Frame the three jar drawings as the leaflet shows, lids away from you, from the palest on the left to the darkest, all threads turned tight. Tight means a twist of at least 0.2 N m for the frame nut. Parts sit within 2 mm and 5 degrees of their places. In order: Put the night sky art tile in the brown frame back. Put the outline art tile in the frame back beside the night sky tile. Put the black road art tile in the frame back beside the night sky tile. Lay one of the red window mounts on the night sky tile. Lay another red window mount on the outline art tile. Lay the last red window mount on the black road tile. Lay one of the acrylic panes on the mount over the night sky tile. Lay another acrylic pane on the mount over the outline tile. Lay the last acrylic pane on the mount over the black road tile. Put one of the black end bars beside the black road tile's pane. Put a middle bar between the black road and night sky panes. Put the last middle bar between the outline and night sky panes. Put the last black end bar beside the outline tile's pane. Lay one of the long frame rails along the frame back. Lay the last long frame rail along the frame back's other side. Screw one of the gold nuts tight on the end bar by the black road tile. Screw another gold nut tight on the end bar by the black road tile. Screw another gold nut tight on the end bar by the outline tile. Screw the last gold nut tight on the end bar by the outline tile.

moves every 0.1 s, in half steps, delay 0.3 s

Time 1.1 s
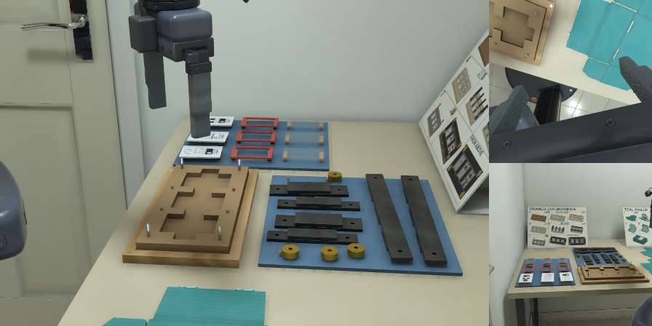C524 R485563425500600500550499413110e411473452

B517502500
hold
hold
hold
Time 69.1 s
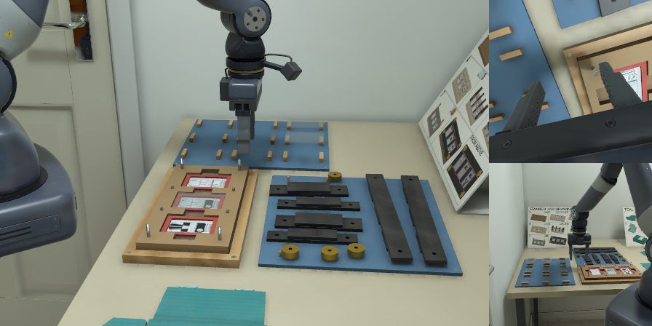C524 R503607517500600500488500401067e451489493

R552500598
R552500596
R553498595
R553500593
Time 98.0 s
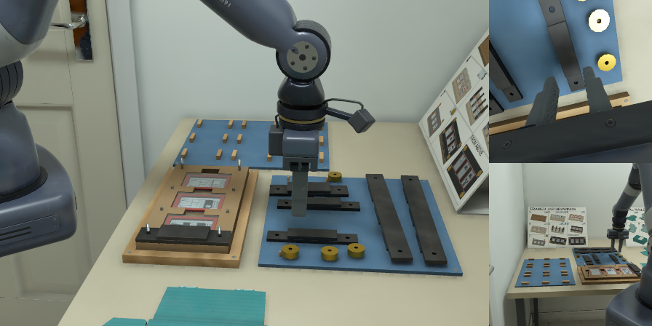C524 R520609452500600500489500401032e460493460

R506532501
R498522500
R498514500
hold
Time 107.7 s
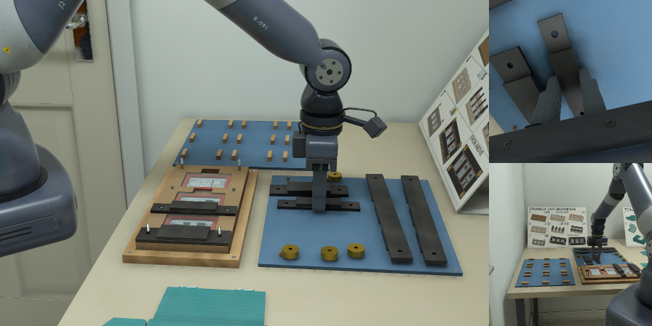C524 R530620478500600500490500401024e470502473

R500484498
R496466501
R490444502
R470440504
R449448508
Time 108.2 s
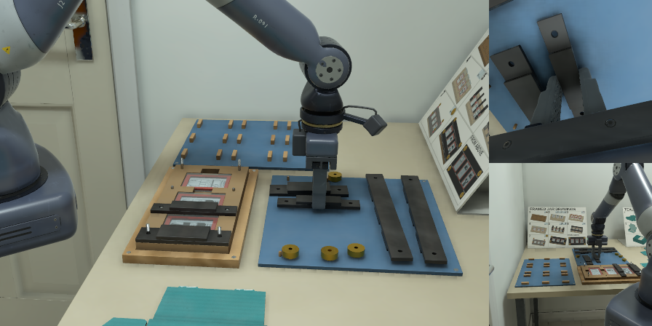C524 R530618478500600500490500401024e468500473

R425466513
R409484514
R399496516
R399498516
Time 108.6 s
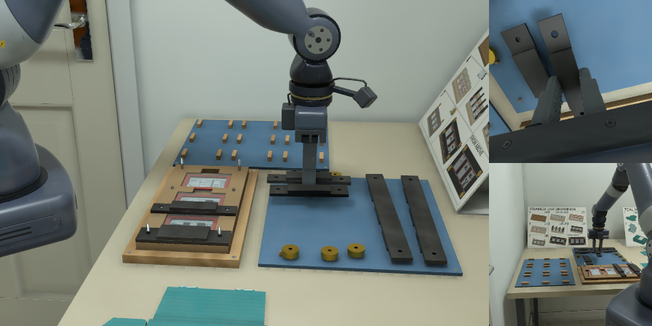C524 R522606479500600500490500401024e458490473

R399498516
R405500515
R417504514
R433508511
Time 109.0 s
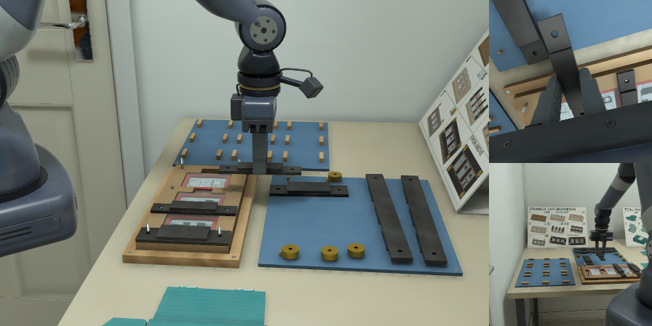C524 R503605482500600500490500401024e448483475

R453510507
R474512503500502500500
R488508500
hold
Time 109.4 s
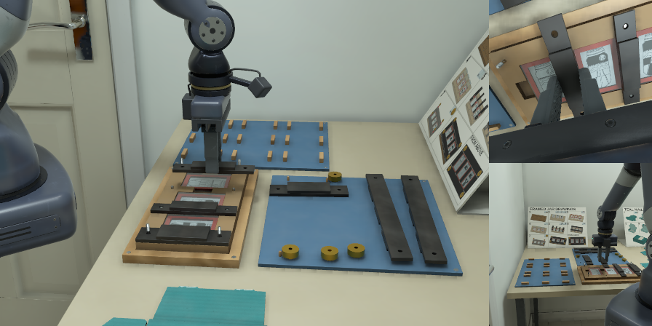C524 R485606485500600500490500401024e438479476

hold
R500500500
hold
R500506500
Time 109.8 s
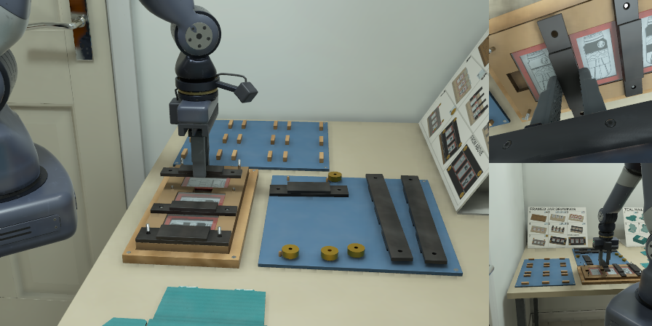C524 R481608486500600500489500401024e438478476

R500514500
R500522498
R500526498
R500524500
R500518500
R500510500
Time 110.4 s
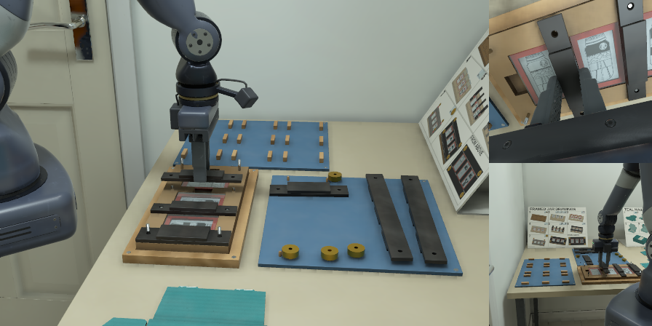C524 R481612485500600500489500401024e442480477

hold
hold
R500500498502500500510
R500500498502500500509
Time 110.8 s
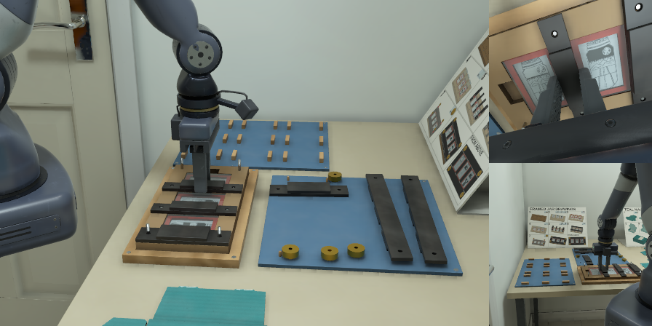C524 R482615486500600500489500401024e444482478

R500500500500500500500
R498500500
R500498500
R500490498
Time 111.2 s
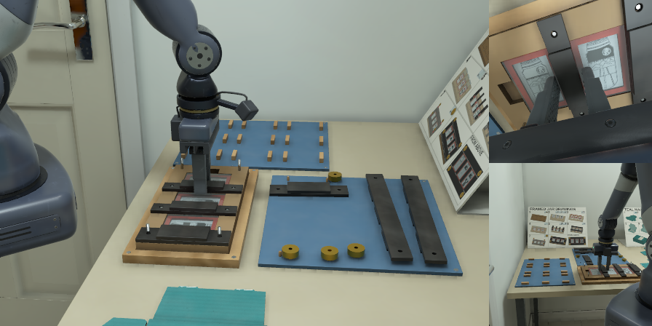C524 R482615485500600500489500401034e445482477

R502480500
R511468502
R525462503500498500510
R550470506
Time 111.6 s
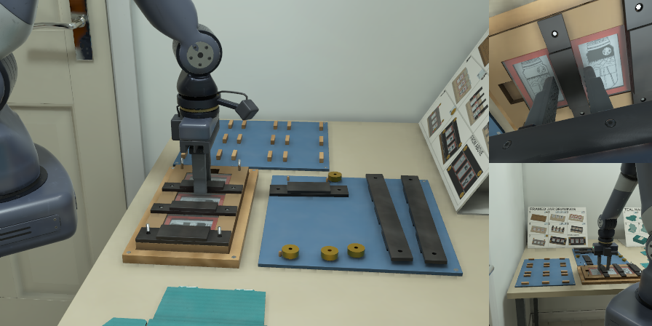C524 R482615486500600500489500401033e444481477

R575484510
R590494513500498500500
R594498514
R593500514500496500500
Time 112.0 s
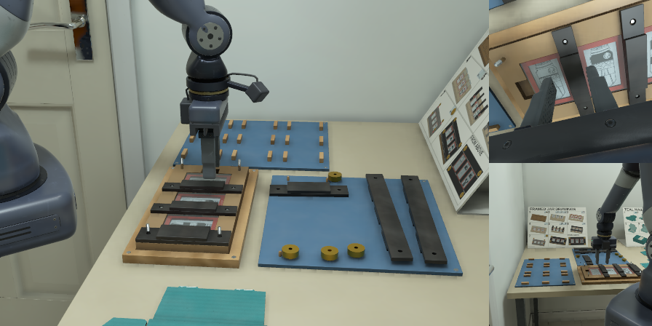C524 R490607487500600500490500401043e443481477

R584500512
R571500510
R556500507500498498500
R536500505
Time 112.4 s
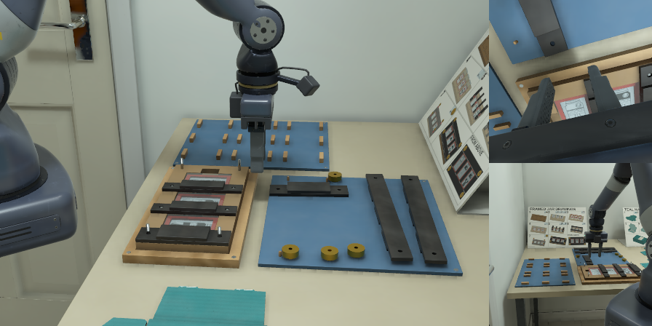C524 R510607490500600500492500400043e455488479

R521500502
hold
R502498500
hold
